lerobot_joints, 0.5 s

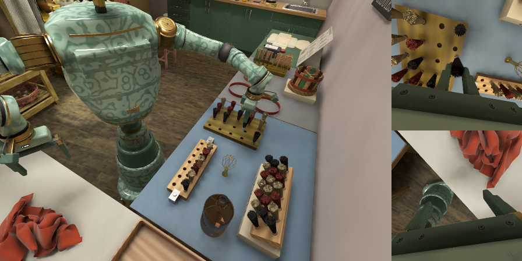R joints 118 83 -120 135 -123 100 -159, 312 -341 207, 1 0 -100, 0 -100 0, 110. L joints 60 61 -53 89 113 -117 87, 477 425 167, 1 1 -100, 44 -90 0, 24. Torso joints 414. Base. Camera 827 -158 710, -54 44 -72, 57 82 6
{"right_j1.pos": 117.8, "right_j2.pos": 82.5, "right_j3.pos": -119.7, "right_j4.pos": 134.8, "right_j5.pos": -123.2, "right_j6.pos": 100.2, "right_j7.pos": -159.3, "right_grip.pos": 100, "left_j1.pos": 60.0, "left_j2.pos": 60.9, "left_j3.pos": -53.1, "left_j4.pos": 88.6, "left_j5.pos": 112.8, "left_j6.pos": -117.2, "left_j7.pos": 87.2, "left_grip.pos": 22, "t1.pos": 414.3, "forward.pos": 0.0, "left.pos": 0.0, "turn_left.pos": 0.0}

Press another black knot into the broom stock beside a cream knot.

{"right_j1.pos": 117.8, "right_j2.pos": 82.5, "right_j3.pos": -119.7, "right_j4.pos": 134.8, "right_j5.pos": -123.1, "right_j6.pos": 100.2, "right_j7.pos": -159.3, "right_grip.pos": 100, "left_j1.pos": 68.1, "left_j2.pos": 56.5, "left_j3.pos": -61.6, "left_j4.pos": 104.5, "left_j5.pos": 120.6, "left_j6.pos": -123.6, "left_j7.pos": 112.6, "left_grip.pos": 0, "t1.pos": 414.2, "forward.pos": 0.1, "left.pos": 0.0, "turn_left.pos": 0.0}
